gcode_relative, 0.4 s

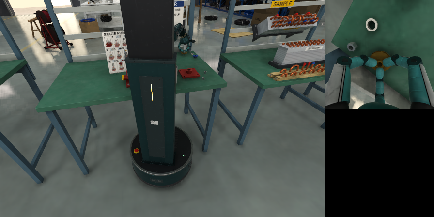R 700 -135 794, 11 1 -99, -58 81 -6, 15, tips 0 -17 135, 14 8 136, -13 7 136. Base. Camera -865 -167 1328, 78 13 -62, 14 -99 -3

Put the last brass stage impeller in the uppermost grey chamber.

G91 G1 X-11.4 Y2.3 Z23.8 A0.3 B0.5 C2.6 S0.2
M100 (index) -0.6 -1.1 -1.4
M100 (middle) 1.2 -0.7 -0.6
